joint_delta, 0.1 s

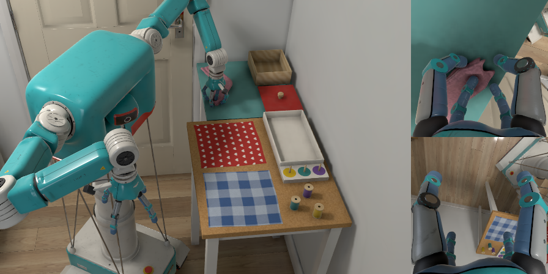R joints 68 89 -38 115 110 -108 -43, 363 -385 330, 0 0 -100, 0 100 0, 126, tips 0 -73 123, 72 0 123, 0 72 123, -72 0 123. L joints 29 108 -74 126 -103 43 -53, 227 504 19, -1 0 -100, 6 -100 0, 35, tips 0 36 124, 33 0 123, 0 -12 124, -33 0 123. Torso joints 453. Base. Camera 838 -1020 1282, -29 68 -67, 91 41 3

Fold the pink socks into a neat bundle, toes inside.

R501498499499499499501500t500500500i500500500m500500500r500500500 L493485497489485495508499t500500500i500500500m500500500r500500500 B500500500
